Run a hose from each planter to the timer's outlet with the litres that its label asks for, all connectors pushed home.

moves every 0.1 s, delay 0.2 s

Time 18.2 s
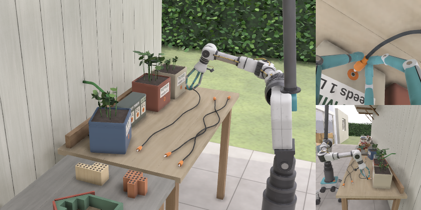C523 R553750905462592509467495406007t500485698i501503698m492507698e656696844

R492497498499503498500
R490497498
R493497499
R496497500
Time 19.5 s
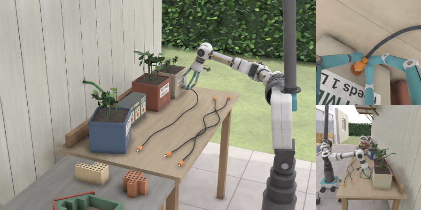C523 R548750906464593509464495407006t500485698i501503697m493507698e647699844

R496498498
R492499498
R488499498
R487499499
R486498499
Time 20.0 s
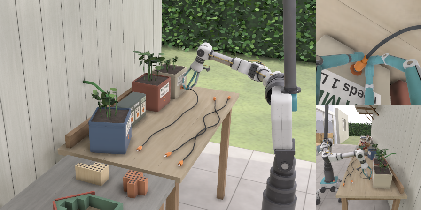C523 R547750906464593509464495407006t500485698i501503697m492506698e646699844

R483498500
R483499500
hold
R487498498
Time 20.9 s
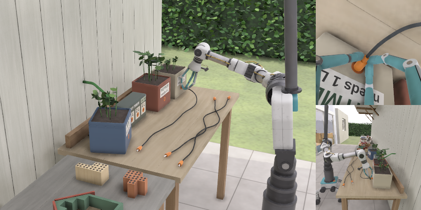C523 R545750906466593510462496407005t500485698i501503697m493506697e641701843

R504498497
R504498496
hold
R502498497i487490493m516490493
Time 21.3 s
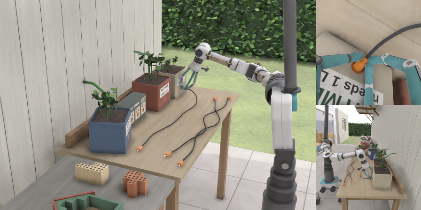C523 R546750906464593509463495407005t500484698i501503697m493506698e644700843

Rt500514496i489491494m514491494
Rt500516495i487490493m516490493
hold
Rt500514496i489491494m514491494
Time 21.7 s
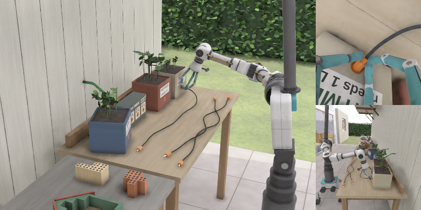C523 R546750906464593509464495407005t500484698i500502697m492506698e645700843

R503498499t500507498i500498498m505496497
R504498499t500500501i512504502m495502501
Rt500497501i516507502m491503502
Rt500496501i516506503m491503502
Rt500497500i507504501m493502501
Ri501501500m499501500
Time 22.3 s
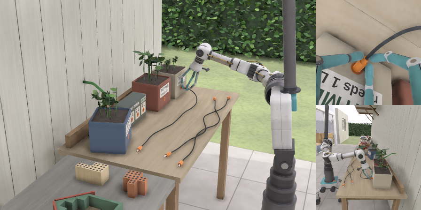C523 R547750906464593509464495407016t500483699i510506699m488508699e646700843

Rm501500500
R502496498t500497500i502501500m498501500
R506488497m498501500
R510477493
R510466481500497500500
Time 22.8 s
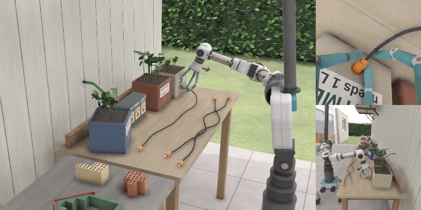C523 R547750906464593509464495407028t500480699i517510699m482510700e646700843

R506462466500493500500
R496471452501489500500
R486484442501487500500
R479495437500485500500
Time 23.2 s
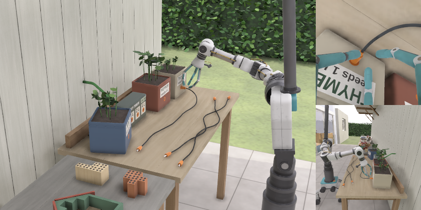C523 R549741901463593508467495406031t500478699i519511700m481511700e650697844

R475500435500484501500
R474501435500484501500
R474500434500485501500
R474501434500485500500
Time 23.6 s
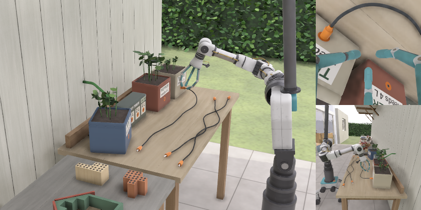C523 R543738882462593504482497402031t500478699i519511700m481511700e653696844

R474501435500484500500e483510498
R474501435500484500500e479509498
R474500435500484501500
R474500435500484501500
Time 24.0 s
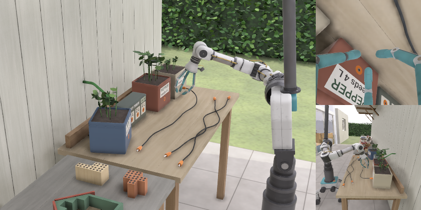C523 R535739859462592497500497400031t500478699i519511700m481511700e649699844

R474500435500484501500
R474501435501484500500
R474501435501485500500
R473500435501485500500
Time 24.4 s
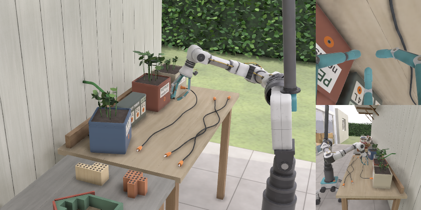C523 R526739838462592491518498402031t500477699i519511700m481511700e640702842

R474500435500485501500
R474501435500484501500
R474501435500484501500
R473501435501484500500
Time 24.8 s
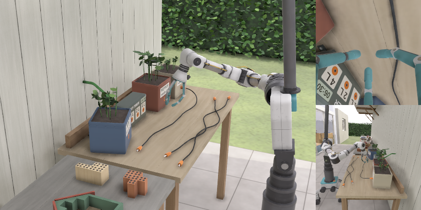C523 R517740816464592485536499407031t500477699i519511700m481511700e627707839

R473501435501484500500
R473500435501485501500
R474500435500485501500
R474500435500485501500
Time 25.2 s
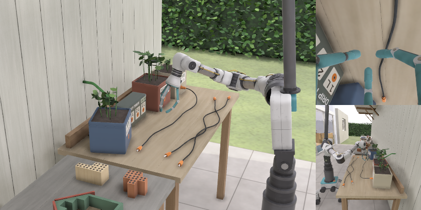C523 R508741794468592479552499415031t500477699i519511700m481511700e612711832

R473501435501485501500
R473501435501484501500e458498468
R474501435501484501500
R474501435501484501500
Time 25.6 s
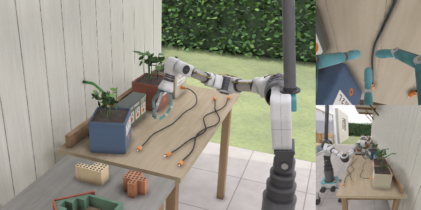C523 R499742772471592474567500425031t500477699i519511700m481511700e597713823

R474504435501484501500
R475509438501483501500
R478516442501482501500
R483518454500483501500
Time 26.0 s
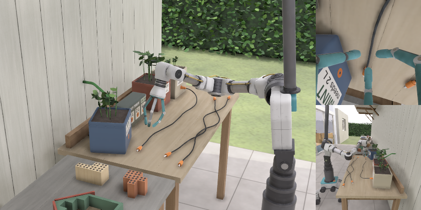C523 R491742750476592470579501439031t500477699i519511700m481511700e583711810

R488517467500486501500
R494511482
hold
R500501497
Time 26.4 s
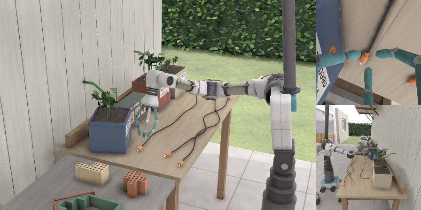C523 R485748733482593467590502456031t500477699i519511700m481511700e575712798

hold
hold
R498506492499504497500
R496514485499507495500
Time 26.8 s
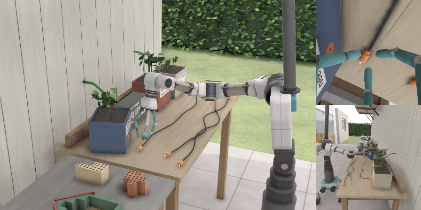C523 R484750731482592466591502459031t500477699i519511700m481511700e574712797

R495520482498508494500
R495521484499507496500
R497519490
R499516494500502499500
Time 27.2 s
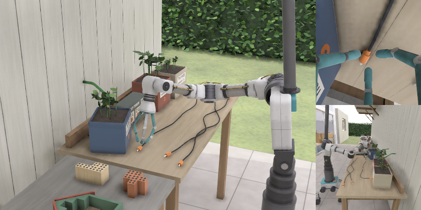C523 R483755727485593466588497453031t500477699i519511700m481511700e572714793

R500510497
hold
hold
Rt500502500i498499500m503498500
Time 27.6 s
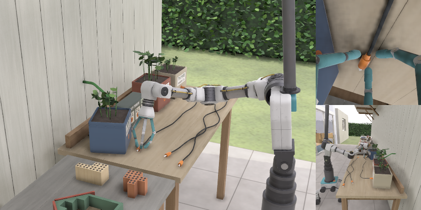C523 R482760726485593466587495450031t500477699i519511699m481511700e572716791

R500501499t500505500i496498500m505497500
Rm505497500
R500501499t500505500i497498501m505497500
R501501499t500505500i497498501m501500500
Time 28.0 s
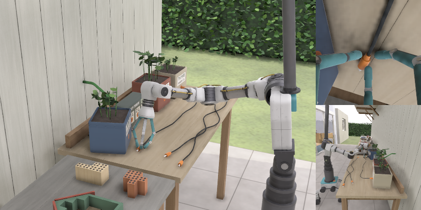C523 R482760726485593466587495450023t500481699i515510699m484509700e572716791

Rt500499500i497497500
R501502498i496497500
Ri496497500
hold
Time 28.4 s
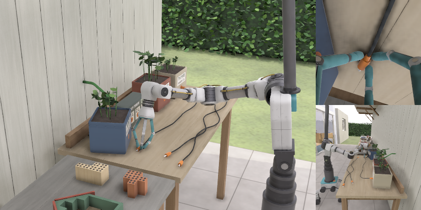C523 R482761726485593466587495450019t500482700i511507699m485510700e572716791

Ri497498501
R500500499i497497501
Ri497497501
Rt500504499i497497498m505496498
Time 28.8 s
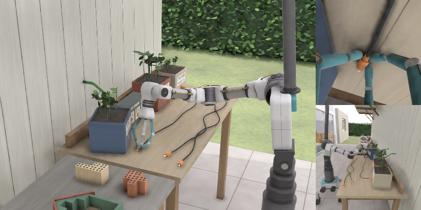C523 R482761725485593466587495450016t500481700i506504699m485509700e572717791

Rt500510497i491494495m513492495
R501493499500502500500t500516495i484490491m519489492
R502481498500504500500t500514495i486490493m513491495
R503467501500509500500t500511496i491492495m507493497
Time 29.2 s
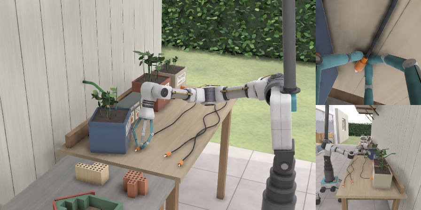C523 R482761725485593466587495450007t500483699i501502698m492506698e572717791

R505455504500514501500t500510497
R508455510500519501500m508493497
R511463517500522500500i492491496
R513475523500524500500
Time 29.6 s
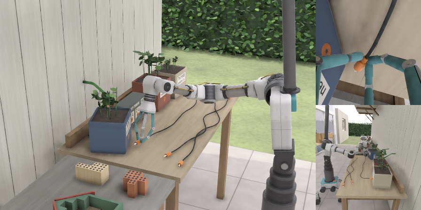C523 R482751726481593468580496441006t500484699i500502698m492506698e572714792

R515487527500524500500
R516494529500524500500
R516497531500524500500
R514499533500524500500
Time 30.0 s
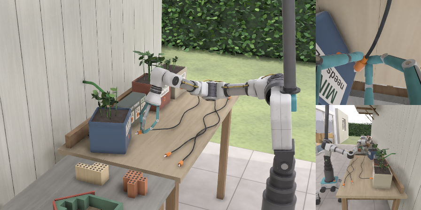C523 R486743735473593474561496421006t500484699i501502698m492506698e575713799

R512499534500524500500i493490495
R509499535500524500500
R506499535500524500500t500511497i489492495m510493496
R503499536500524500500
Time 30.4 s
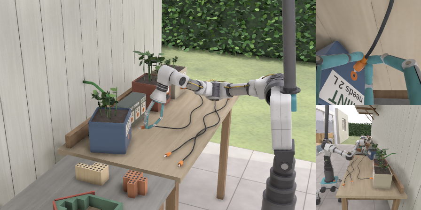C523 R490743747466592482537496407006t500484699i501502698m492506698e582715806

R500499537500524500500
R497501538500524500500
R493504537501525500500
R488508535501524500500
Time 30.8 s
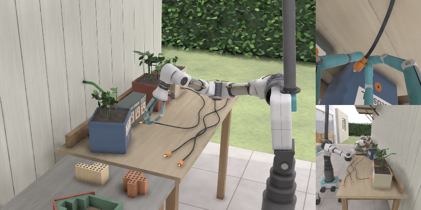C523 R490743760462592492510495401006t500484699i500502698m492506698e586717810

R482512530501522500500
R479514524500519501500
R478514517500515501500
R482511510501510501500
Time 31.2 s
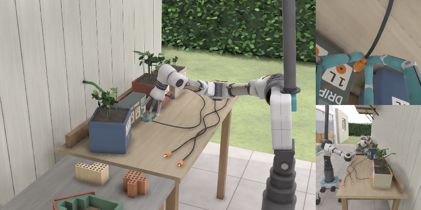C523 R485746773462592502483496402006t500484699i500502698m492506698e586717811

R490506505
R496502500
Re500498502
hold
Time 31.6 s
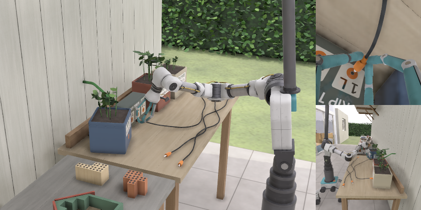C523 R480750777462592507472496404006t500484699i500502698m492506698e584718808

hold
hold
R499498498499503500500
R497497498499506499500
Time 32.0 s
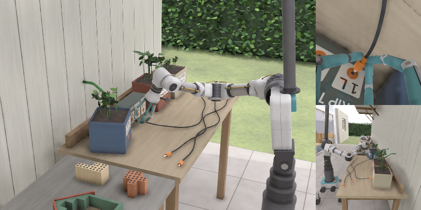C523 R479750777462592507472496404006t500484699i500502698m492506698e584717808

R496497497499508499500
R496497497499507499500
R497498499
R498498500
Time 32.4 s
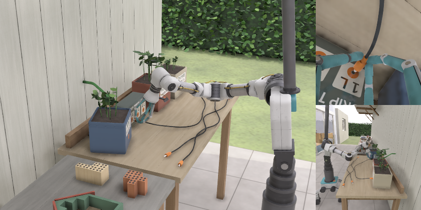C523 R478750776463593509466495406006t500484699i500502698m492506698e583717807

R497498500
R496498501
R494499502
R493499502
